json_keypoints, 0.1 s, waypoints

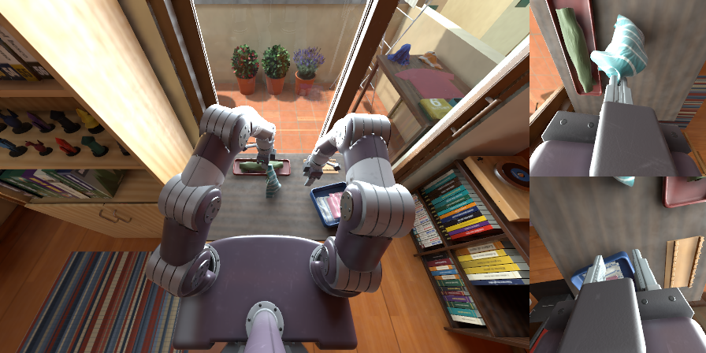R 457 -204 171, -1 11 -99, 100 0 -1, 46. L 501 -2 222, 5 0 -100, -98 21 -5, 3. Base. Head 0 57. Camera 13 -1 891, 54 0 -84, 0 -100 0
{"right": {"points": [457.7, -216.7, 290.8, 423.8, -203.6, 171.7, 490.1, -203.7, 171.2]}, "left": {"points": [494.7, -1.6, 342.1, 489.9, 0.8, 221.6, 512.3, -4.1, 222.8]}, "base": [0.0, 0.0, 0.000], "head": [0.000, 1.001]}

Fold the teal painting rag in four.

{"right": {"points": [459.0, -213.3, 289.9, 425.0, -202.0, 170.7, 491.3, -202.1, 170.2]}, "left": {"points": [480.4, -0.8, 334.6, 481.1, 1.1, 214.1, 504.0, -3.6, 216.4]}, "base": [0.1, -0.6, 0.000], "head": [-0.002, 1.001]}
